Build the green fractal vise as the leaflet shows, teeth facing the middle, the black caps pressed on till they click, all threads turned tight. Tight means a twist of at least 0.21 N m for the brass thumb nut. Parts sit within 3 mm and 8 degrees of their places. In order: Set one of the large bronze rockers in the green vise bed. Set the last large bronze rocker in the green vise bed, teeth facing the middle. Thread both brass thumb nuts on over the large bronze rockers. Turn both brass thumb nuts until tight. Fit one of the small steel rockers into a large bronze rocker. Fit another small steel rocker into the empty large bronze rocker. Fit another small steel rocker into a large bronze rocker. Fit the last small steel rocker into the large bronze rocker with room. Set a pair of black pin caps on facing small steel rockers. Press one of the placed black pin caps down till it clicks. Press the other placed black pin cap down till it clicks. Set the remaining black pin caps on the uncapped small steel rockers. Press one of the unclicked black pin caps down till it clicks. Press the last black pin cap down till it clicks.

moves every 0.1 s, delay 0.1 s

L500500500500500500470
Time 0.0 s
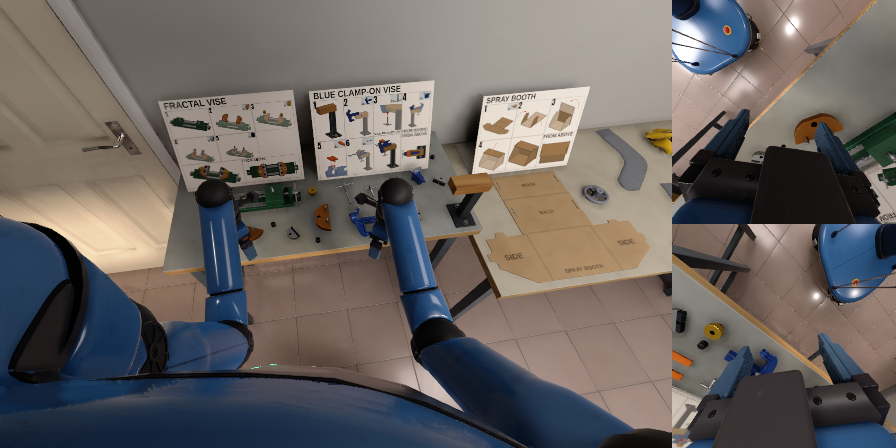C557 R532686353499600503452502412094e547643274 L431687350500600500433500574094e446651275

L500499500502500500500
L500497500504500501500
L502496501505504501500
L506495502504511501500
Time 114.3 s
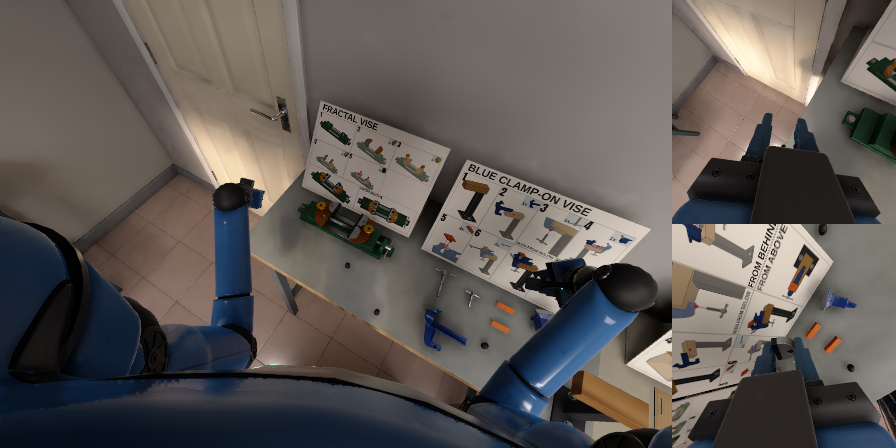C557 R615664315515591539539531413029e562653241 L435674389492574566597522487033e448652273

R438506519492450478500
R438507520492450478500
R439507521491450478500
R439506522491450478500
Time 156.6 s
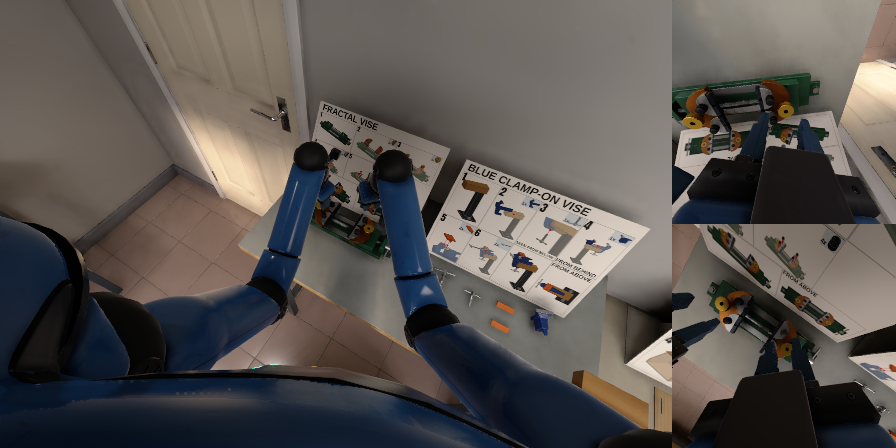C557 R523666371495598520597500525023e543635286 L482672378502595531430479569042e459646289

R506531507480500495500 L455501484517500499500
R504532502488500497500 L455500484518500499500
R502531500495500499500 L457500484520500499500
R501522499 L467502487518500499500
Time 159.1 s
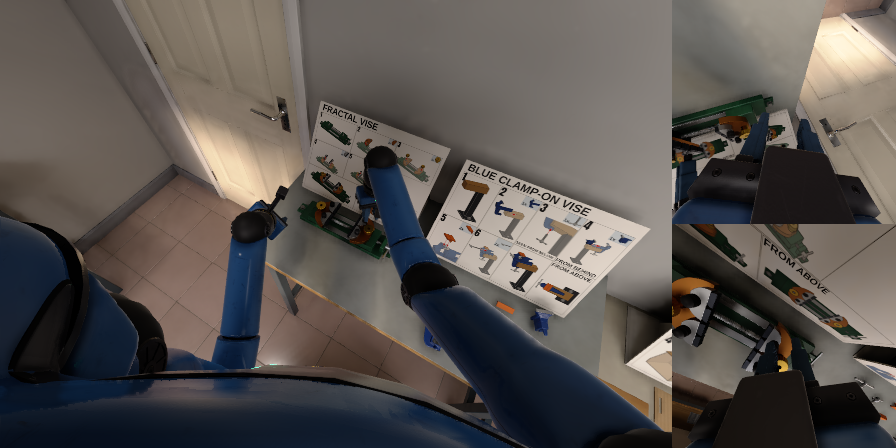C557 R525684374500600500597501524022e541627296 L455674369503574567429454554042e449653254

R501508499
R501512499
R501514499500500499500
R501515499
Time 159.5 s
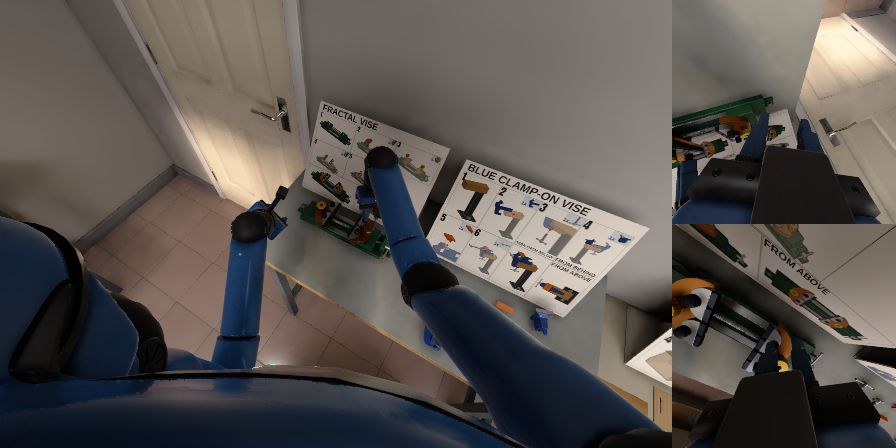C557 R525684375499600501597501524022e542627297 L455674369503574567429454554042e449653254

R501516499
R501517499
hold
R501516499
R501514499
R501511499
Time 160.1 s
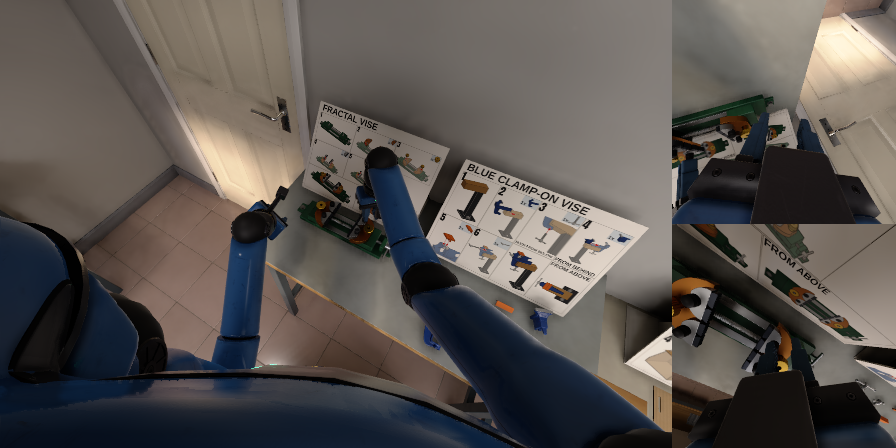C557 R525684375499600501597501524022e542627297 L455674370503574567429454554042e449653255

R501507499
R501503499
R500502499
hold
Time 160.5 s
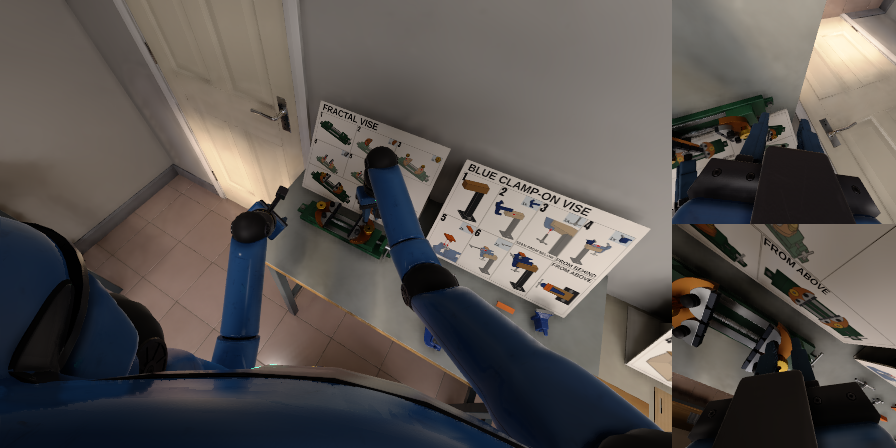C557 R525684373499600500597501524022e542627295 L455674369503574567429455554042e449653253

hold
R500497500500500500520
R500492499
R501483499501500500500
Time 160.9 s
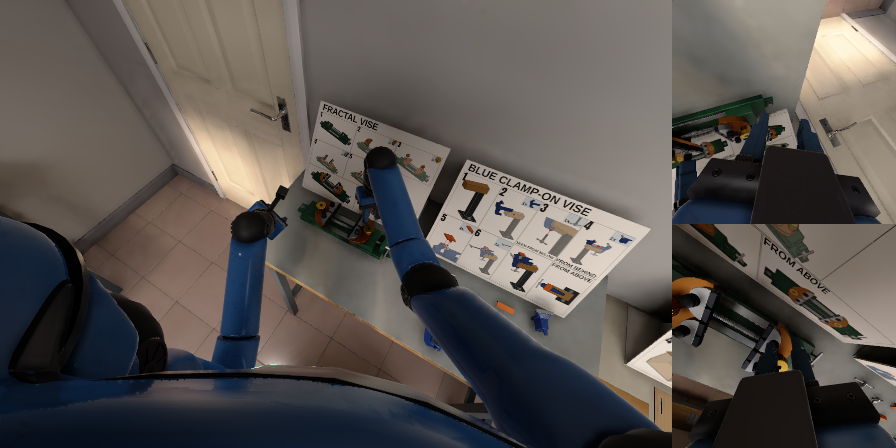C557 R525683373500600500597500524023e542627295 L455674369503574567429455554042e449653253

R503478498502500499500
R508478493507500499500
R515482486513500499500
R525489477517500499500
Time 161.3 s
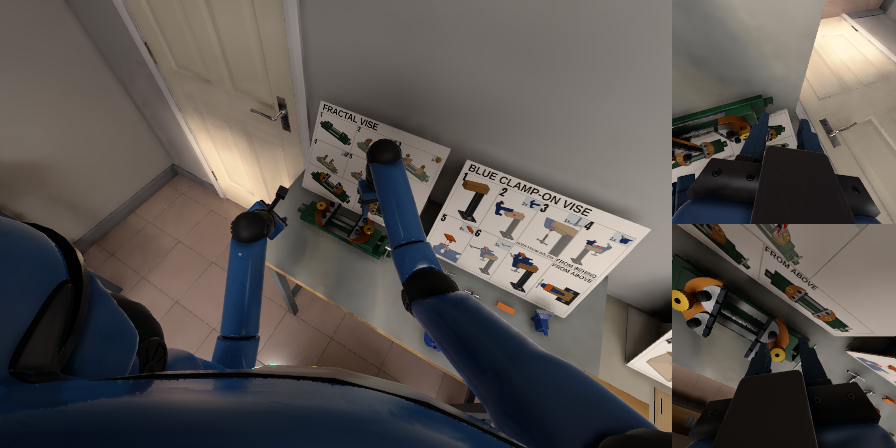C557 R528674371500600508597498524042e544634287 L456674369503574567429455554042e449653253

R533496469519500499500
R540500463520500499500
R544501460521500499500
R542501461521500499500
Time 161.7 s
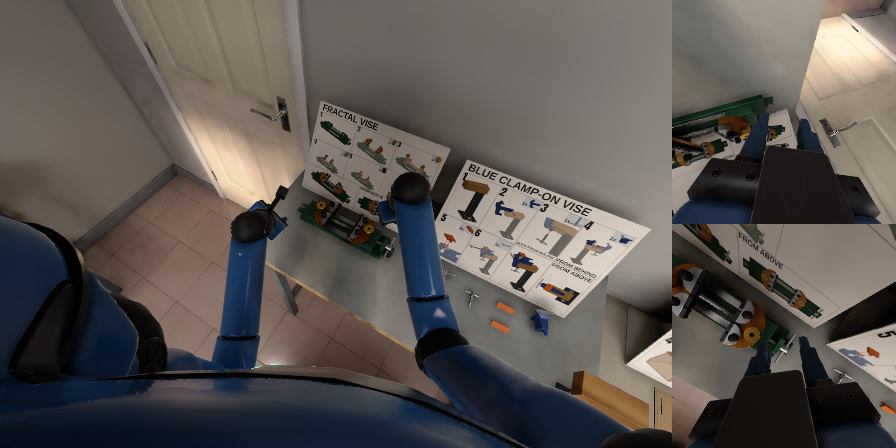C557 R543672357501593537597490522042e552650258 L455674369503574567429455554042e449653253

R537501465521500499500
R528502474519500499500
R518504483515500499500
R510505492509500499500
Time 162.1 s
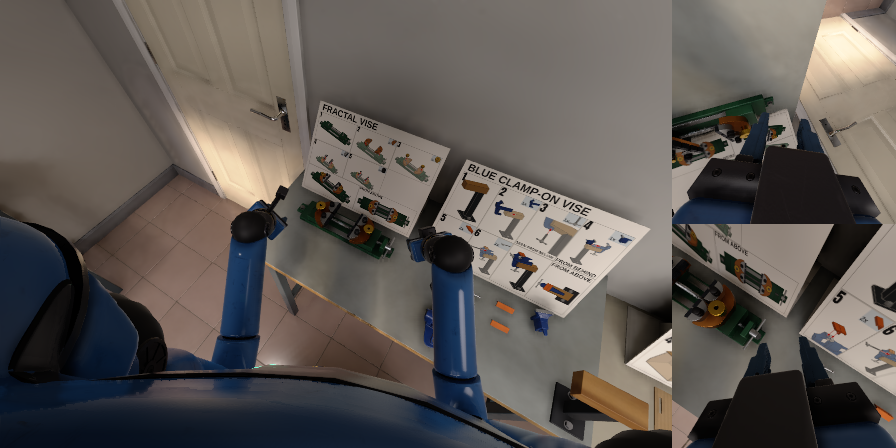C557 R557672344502578563597483518042e554653230 L455674369503574567429455554042e449653254

R504504498
hold
R500501500
hold
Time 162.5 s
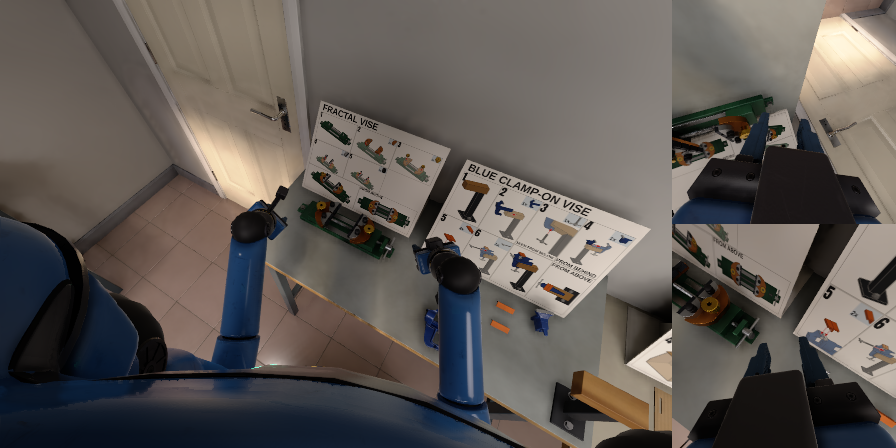C557 R559674342502575567597481517042e554653227 L455674369503574567429455554042e449653253

hold
hold
hold
hold
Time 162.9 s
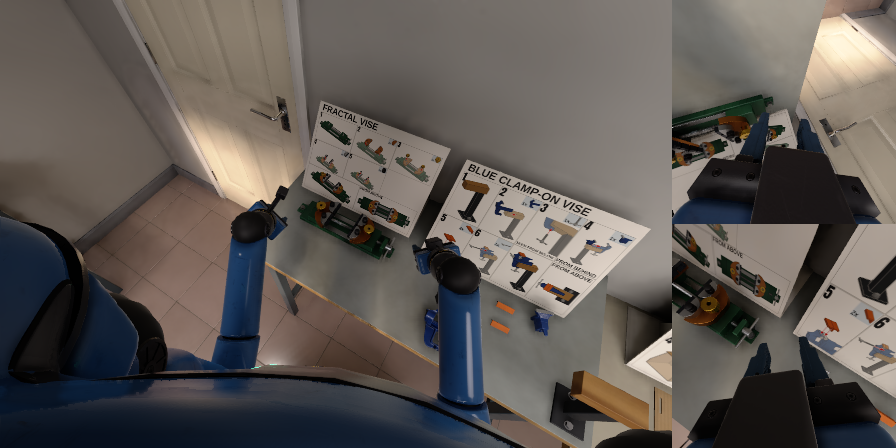C557 R559674342503575566597481517042e554653227 L455674369503574567429455554042e449653253

hold
hold
hold
hold
hold
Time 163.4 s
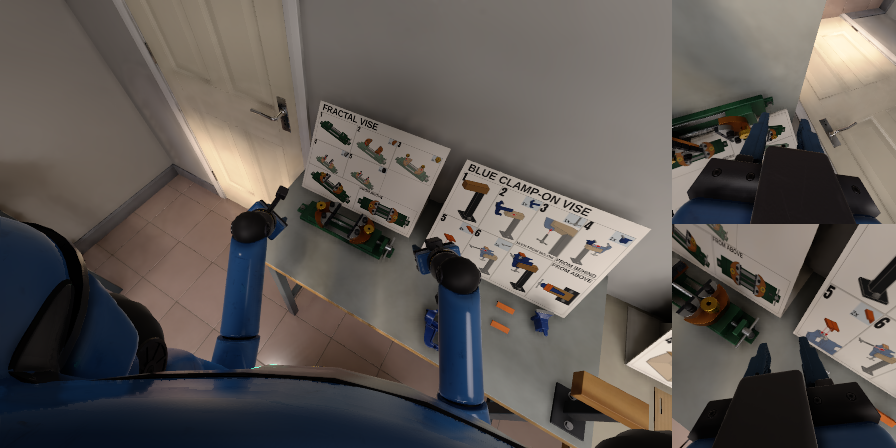C557 R559674342502575566597481517042e554653227 L455674369503574567429455554042e449653253

hold
hold
hold
hold
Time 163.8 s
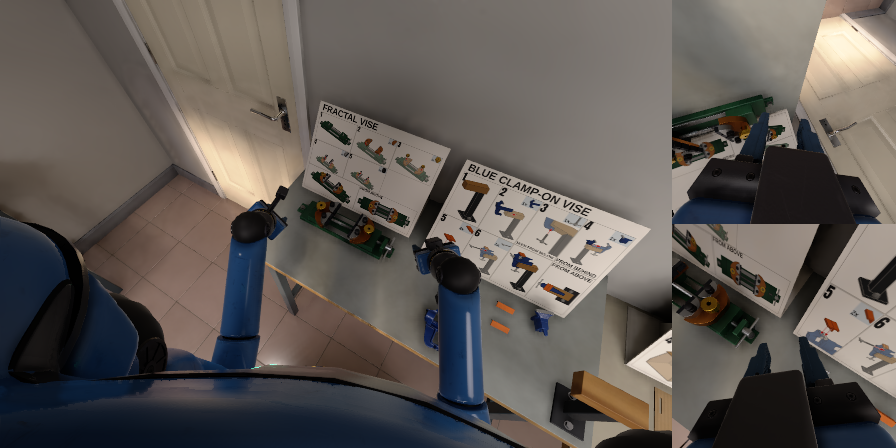C557 R559674342502575566597481517042e554653227 L455674369503574567429455554042e449653253

done
